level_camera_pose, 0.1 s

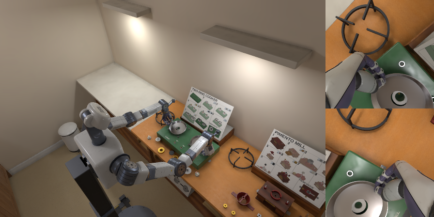R 183 1366 1049, -31 75 58, 48 65 -59, 0, tips 16 41 124, 20 53 125, 4 51 124, -12 46 120, -28 50 109. L -65 1366 1364, 44 77 -46, 39 -63 -67, 0, tips 15 -40 124, 22 -51 125, 5 -52 125, -13 -48 121, -28 -50 109. Base. Camera 2323, -7 66 75, 99 11 0
R546842512469575558548565441000t500500500i500500500m500500500r500500500l500500500 L484842591544577454539437433000t500500500i500500500m500500500r500500500l500500500 B500500500

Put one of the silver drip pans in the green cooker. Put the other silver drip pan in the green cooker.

R546843512469575558548565441000t498528485i500481491m500493497r500499500l500501500 L484843591545577454539437433000t499472486i498515492m499510495r500500501
